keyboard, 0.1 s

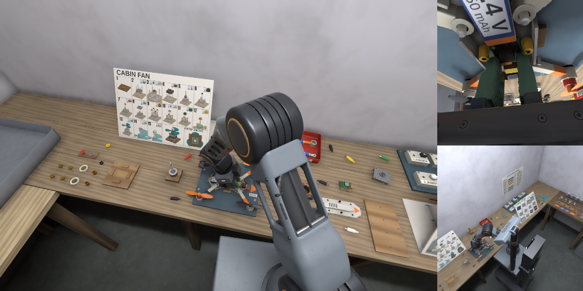R 59 711 382, 39 92 -8, 21 -1 98, 19. Base. Head 8 52. Camera 748, 0 79 62, 100 0 0

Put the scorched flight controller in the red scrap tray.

> x19
